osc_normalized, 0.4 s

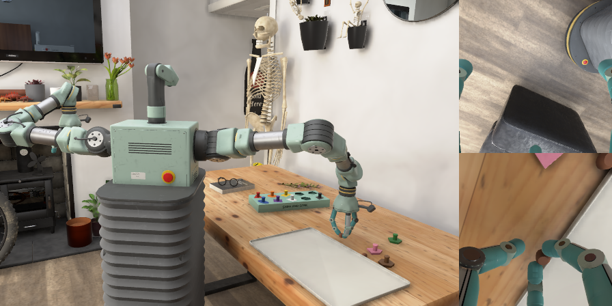R 69 -691 41, 1 0 -100, -51 86 0, 22, tips 0 -22 147, 15 8 147, -16 9 147. L 276 458 287, 0 0 -100, 0 -100 0, 142, tips 0 82 147, 71 -41 147, -71 -41 147. Base. Camera -1244 -362 609, 98 8 -21, 8 -100 2

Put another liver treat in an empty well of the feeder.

[0.550, 0.139, 0.127, 0.000, 0.000, 0.000, 0.72, 0.000, 0.000, 0.000, 0.000, 0.000, 0.000, 0.000, 0.000, 0.000, 0.001, 0.002, -0.001, 0.000, 0.000, 0.000, -1.00, 0.000, 0.000, 0.000, 0.000, 0.000, 0.000, 0.000, 0.000, 0.000, 0.000, 0.000, 0.000]
